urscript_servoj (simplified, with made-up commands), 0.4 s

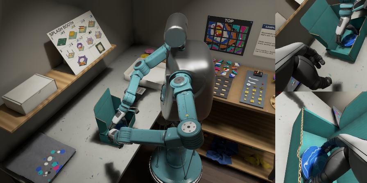R joints 61 -9 -93 71 30 -56 50, 414 183 26, 0 0 -100, 73 68 0, 87, tips 15 -5 124, 21 98 125, 4 98 125. L joints 77 100 -89 113 116 -39 -44, 371 419 183, 7 -6 -100, -76 64 -9, 36, tips 15 -21 124, 21 -72 125, 4 -72 125. Torso joints 388. Base. Camera 134 1107 1129, 12 -76 -64, -99 -11 -5
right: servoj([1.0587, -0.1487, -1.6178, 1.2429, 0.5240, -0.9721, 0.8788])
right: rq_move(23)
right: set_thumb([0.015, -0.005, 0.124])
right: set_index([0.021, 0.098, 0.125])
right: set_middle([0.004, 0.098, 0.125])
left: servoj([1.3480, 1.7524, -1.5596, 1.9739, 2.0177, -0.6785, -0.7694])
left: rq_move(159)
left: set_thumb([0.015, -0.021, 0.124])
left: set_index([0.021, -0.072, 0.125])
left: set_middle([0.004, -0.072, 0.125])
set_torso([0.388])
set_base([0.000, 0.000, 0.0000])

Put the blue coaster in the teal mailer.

right: servoj([1.0386, -0.1539, -1.6259, 1.2131, 0.4996, -0.9489, 0.8842])
right: rq_move(62)
right: set_thumb([0.016, 0.009, 0.125])
right: set_index([0.021, 0.087, 0.126])
right: set_middle([0.004, 0.095, 0.126])
left: servoj([1.3480, 1.7517, -1.5600, 1.9726, 2.0196, -0.6789, -0.7710])
left: set_index([0.021, -0.073, 0.126])
